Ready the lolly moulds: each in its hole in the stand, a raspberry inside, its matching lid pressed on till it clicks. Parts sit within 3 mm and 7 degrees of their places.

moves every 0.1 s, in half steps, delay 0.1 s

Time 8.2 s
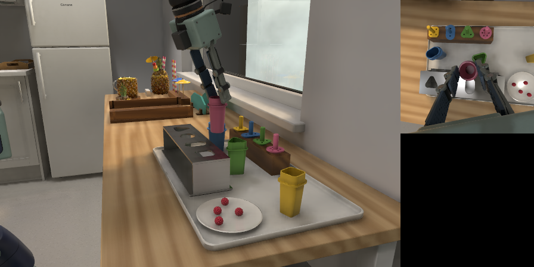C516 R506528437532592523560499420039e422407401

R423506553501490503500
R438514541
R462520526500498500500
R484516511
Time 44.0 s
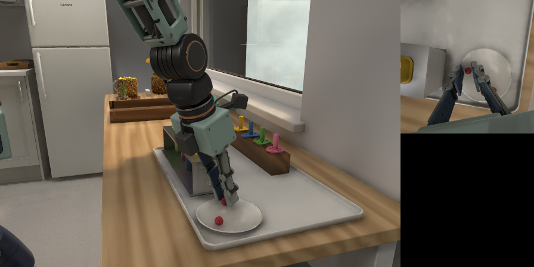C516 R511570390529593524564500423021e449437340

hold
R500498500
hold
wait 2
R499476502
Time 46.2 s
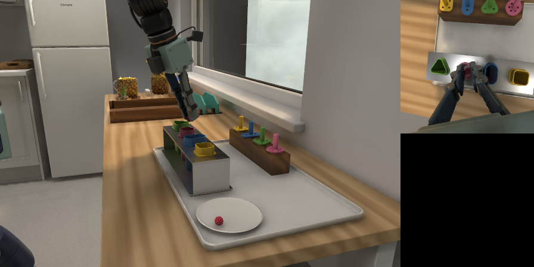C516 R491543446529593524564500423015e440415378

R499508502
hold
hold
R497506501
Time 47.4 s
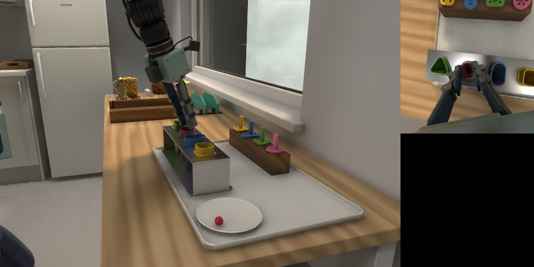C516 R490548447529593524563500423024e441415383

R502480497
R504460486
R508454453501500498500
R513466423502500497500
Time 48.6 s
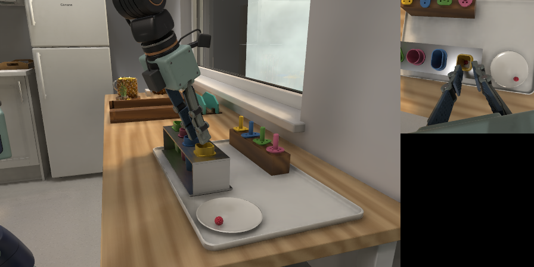C516 R498546405534590528563500423024e430417349

R517534402502500497500
R516538404502500497500
R515542413502502497500
R514550419
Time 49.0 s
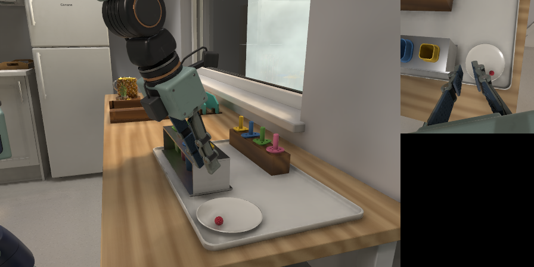C516 R502553384536589530564500423024e427428329

R510548440501500498500
R506540468
R501524487
hold
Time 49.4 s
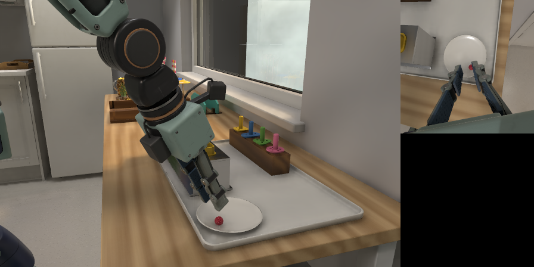C516 R504563371537588531563501423024e425440317

hold
hold
R505512503
R511526505498502499500
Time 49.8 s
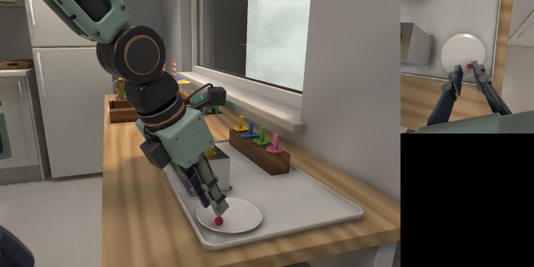C516 R504564371537588531563500423024e426440318

R516530505
R511526505
R506516502
R504506500497500501490
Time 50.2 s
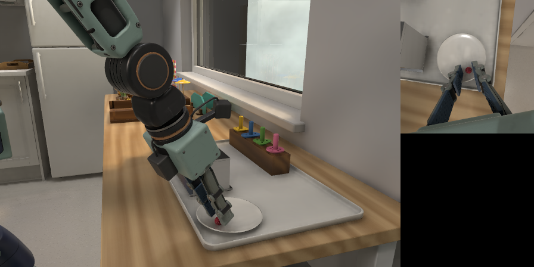C516 R506570372538588530563500422024e434440323

hold
R500498500
R498498499
hold
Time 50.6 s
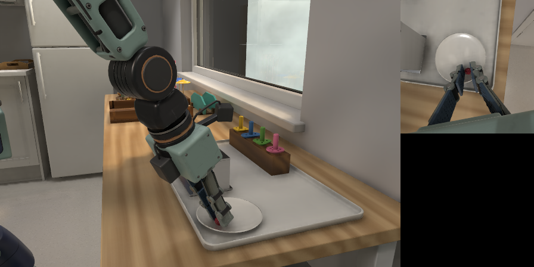C516 R507570372537588529563499422015e436439325

hold
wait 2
R501474503
R499448509
R494426525503500499500
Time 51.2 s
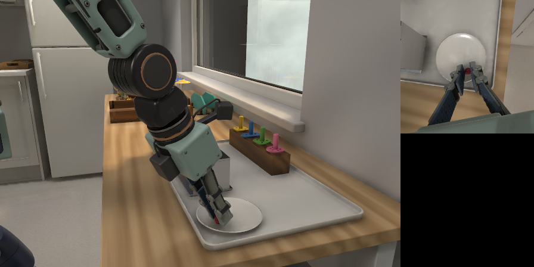C516 R507568372537588529563499422015e434439323

R490416548
R484424573
R480440591
R479460600
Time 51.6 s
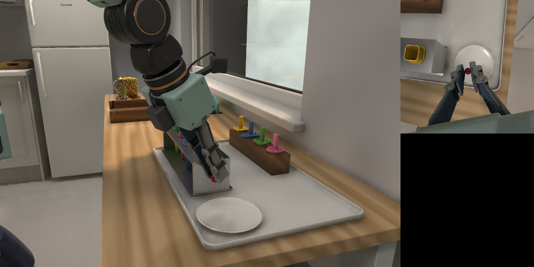C516 R504552382538588530563499422015e425430327

R476470605
R475480610
R475486607500498500500
R476490605
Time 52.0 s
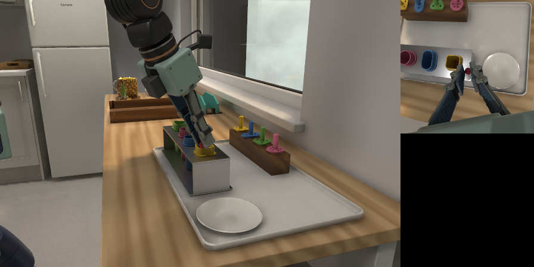C516 R499545404537588530563500422015e429416350

R476488605
R475488603
R475490598500498500500
R478492595
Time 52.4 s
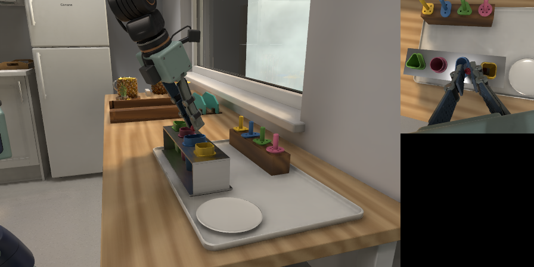C516 R494542427537588530563500422015e428409377

R478494590
R479496589501498498500
R481502583
R481506578
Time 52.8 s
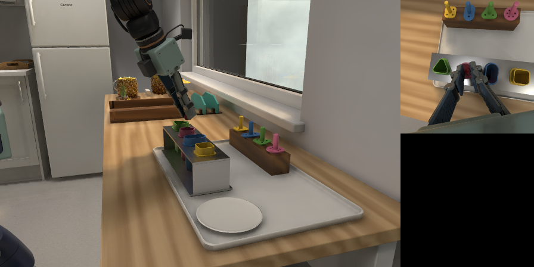C516 R489541446537587531564500423015e425407395

R482512569
R486524552
R492528535498498499500
R495518518
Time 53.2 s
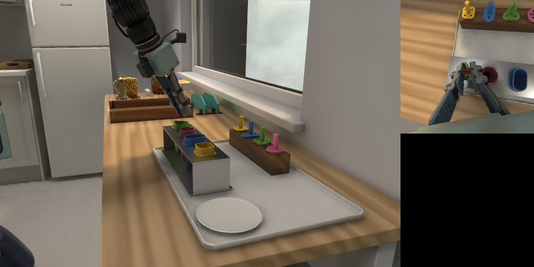C516 R485544461537587531564501423015e422410410

hold
hold
R500500500
R499502502
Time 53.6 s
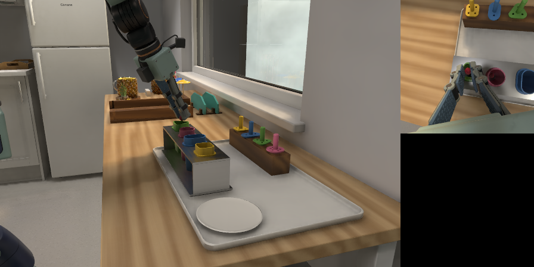C516 R485546463537588531564500423015e421411415

R493502503
R491502504
R494502501
hold
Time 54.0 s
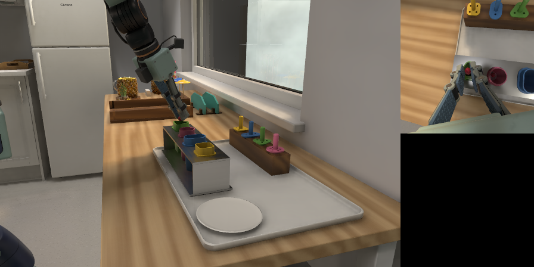C516 R484547464537587531565500424015e420411416

hold
hold
R497504501
R497508501501502498509
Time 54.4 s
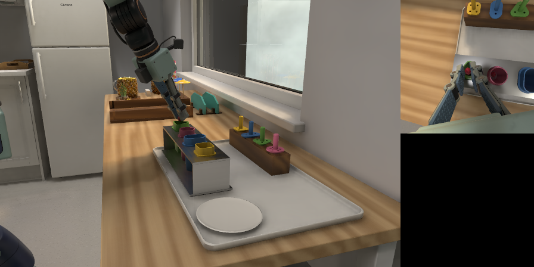C516 R484547464537587531565500424015e420411416

hold
hold
R501502498
Re507500493
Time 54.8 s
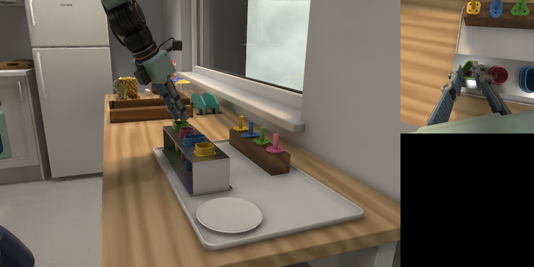C516 R483548464538587531564500423024e418412419

hold
hold
hold
hold
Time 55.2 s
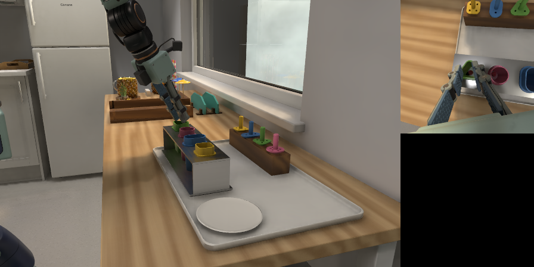C516 R483548464538587531564500423024e419412418

hold
R504480500
R513464501500502500500
R544462502500508500500
R574474502500516500508
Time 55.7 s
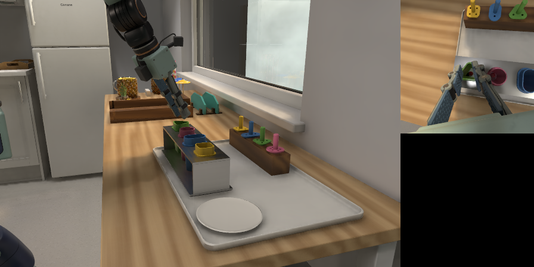C516 R485544464538587531563500423024e419410414

R593490502502520501500
R596504502503520499500
R600510502501520498500
R598512503499520497500
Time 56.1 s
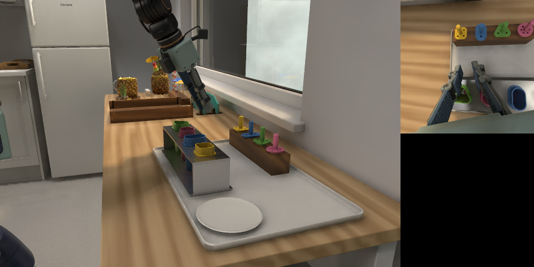C516 R503541464542587526552500415024e430414410

R596514502501518498500
R589518502501516498500
R568522501501512498500
R544522502
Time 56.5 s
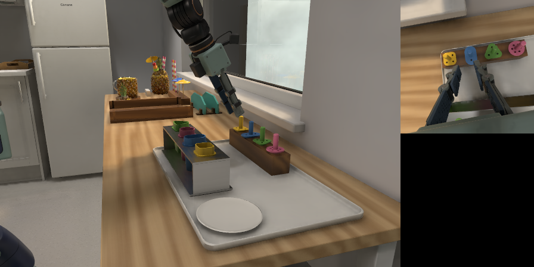C516 R524544465545587520540500408032e443422413

R519512500499502497500
hold
R499500502
hold
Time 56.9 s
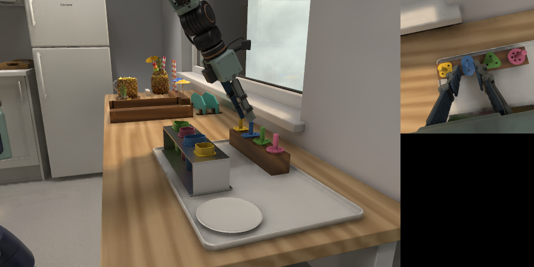C516 R529547465546587519538500407032e446426415

hold
hold
R508520505
R518540509501500498500
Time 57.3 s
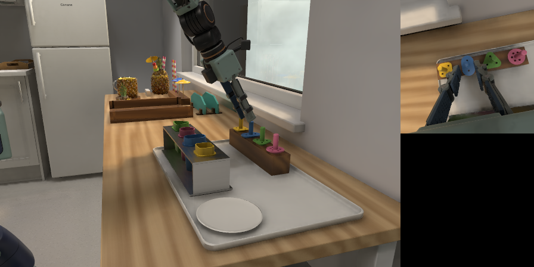C516 R530547465547586519538500407032e446426415

R521548511
R518540509
R512524503
R504510500500500500468
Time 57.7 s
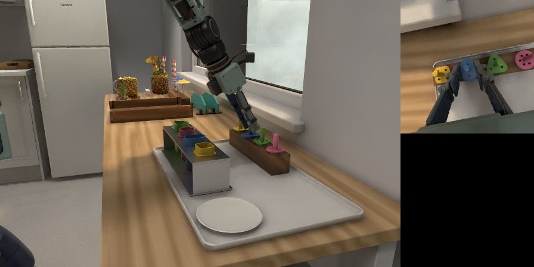C516 R534556467547586519538500407032e451433420

hold
R500498500
hold
hold
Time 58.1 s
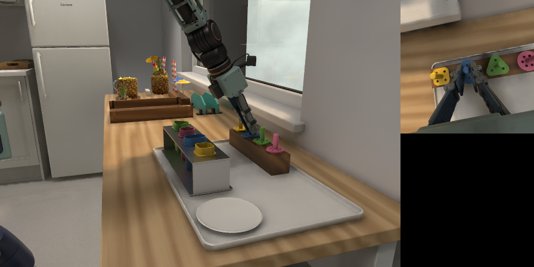C516 R534557467547586519537500407012e451434420

hold
R499478502
R499452502
R500424500
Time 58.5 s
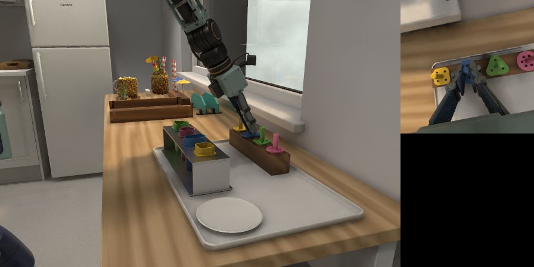C516 R534556467547586519537500407011e451433419

R498410496500502500500
R489402491500508500500
R480404483500516500500
R462418466500520500500
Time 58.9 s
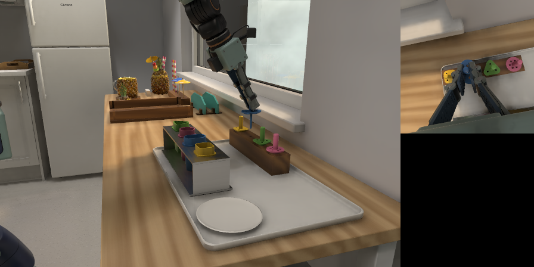C516 R533537466548586518535500406011e445424411

R447436450499522502500
R434458439499518502500
R429476436501512503500
R425484431501504503500
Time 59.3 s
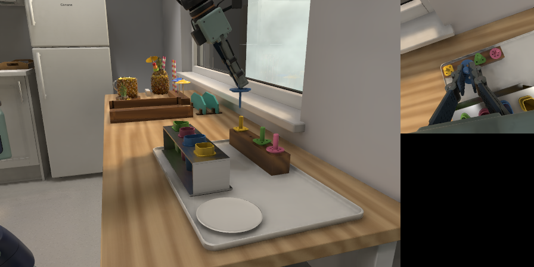C516 R522523456550586511521500402011e431413406

R424486430499494502500
R424490433499486502500
R426498434501480503500
R433526441502476501500
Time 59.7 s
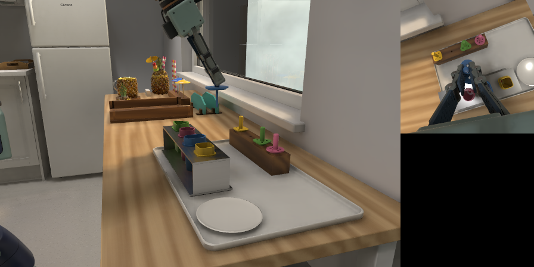C516 R506520441550586513524500403011e415404395

R448554455500478500500
R471562475
R490552489499496502500
R497546498499498502500
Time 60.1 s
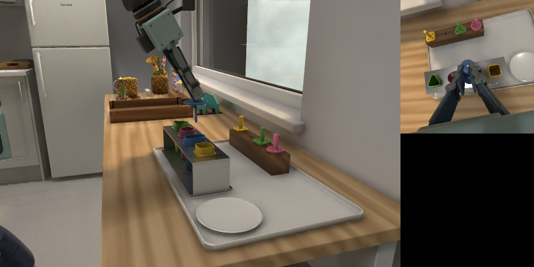C516 R495528431547586520538501407011e411403391

R498544499
R497544498498498499500e515514562
R499542497e514518571
R501532498
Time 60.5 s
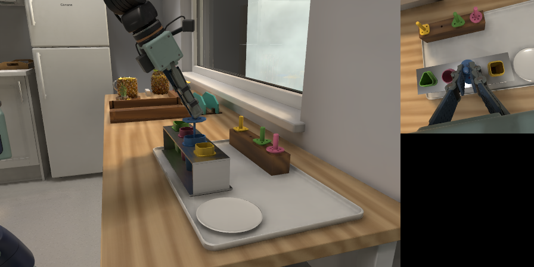C516 R494538431546586521539501408011e416406400

R503518499
R501504498
hold
hold
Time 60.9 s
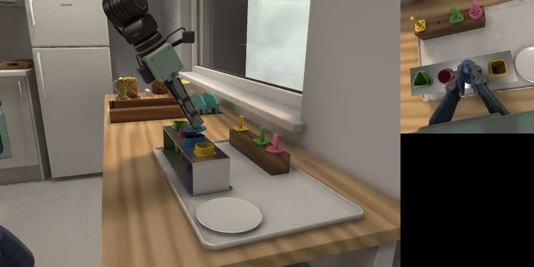C516 R494543431546586520539501408011e418408408

R501510498
R499520497
R499522497
R501518498498500499500
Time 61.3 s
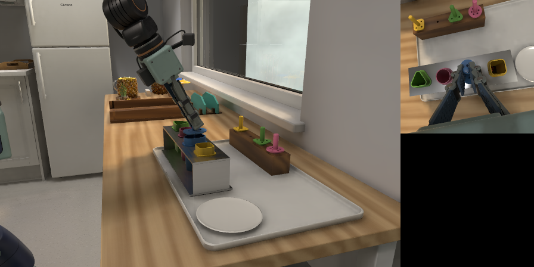C516 R494545431546586520539501408011e419409410

R501516498
R500518500
R500524500
R500528500
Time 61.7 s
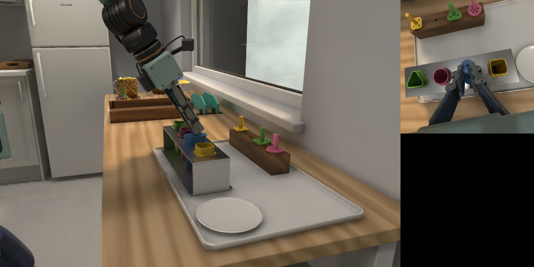C516 R494547431547586520539500408011e421411414

hold
R500526500
R500514500
R500502500
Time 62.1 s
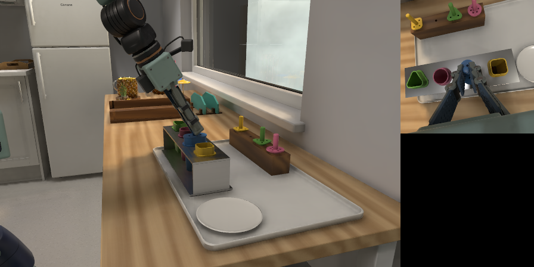C516 R494548431548585521539501408011e421411415

R500500500
hold
hold
R500500500500500500521
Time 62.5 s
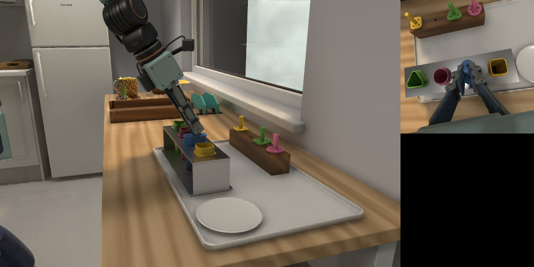C516 R494547431547586520539500408011e420410413

hold
hold
hold
R500500500
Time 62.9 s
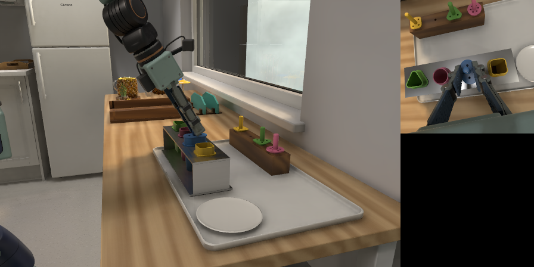C516 R494547431547586520539500408030e420410413

hold
R500488500
R499464502
R505448515502502501500
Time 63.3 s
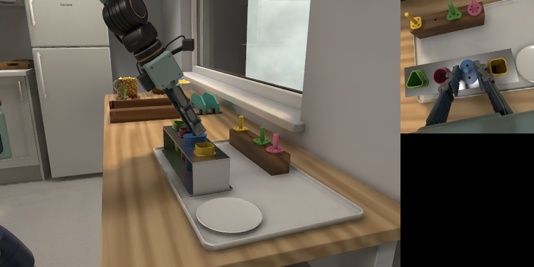C516 R494547431547586520539500408032e420410412

R520444536502504501500
R536450556500506500500
R546468577500508500500
R552490593500510500500
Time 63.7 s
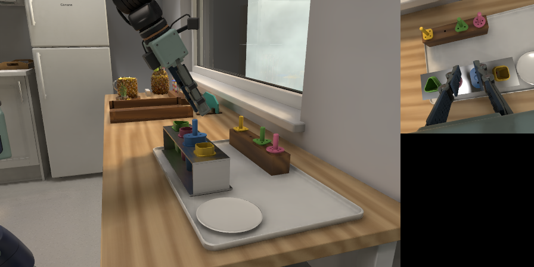C516 R498535437547586519537500407032e417406401

R555508599500510500500
R557514600500510500500
R556520595500508500500
R556526595501508498500
